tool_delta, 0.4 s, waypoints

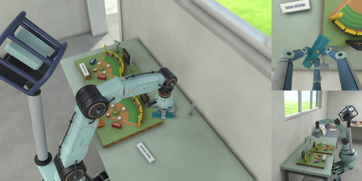R 129 1004 761, 1 100 0, 5 0 100, 30, tips 0 -29 147, 16 10 145, -18 11 145. Base. Camera 1154, -1 74 68, 100 1 0

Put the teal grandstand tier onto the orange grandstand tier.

R613513498499499421485t500510497i500492498m499494499 B500500500
